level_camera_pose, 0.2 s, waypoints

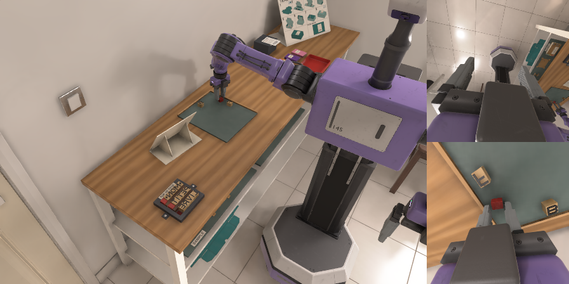R 35 994 1342, 0 100 0, -80 0 -60, 30. L 380 563 279, 0 100 0, -82 0 57, 94. Base. Camera 1033, 0 71 71, 100 0 0
R509749586500600500420500440030 L595641320500600500418500557094 B500500500

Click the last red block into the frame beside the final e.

R509750585500600500420500440030 B501500500
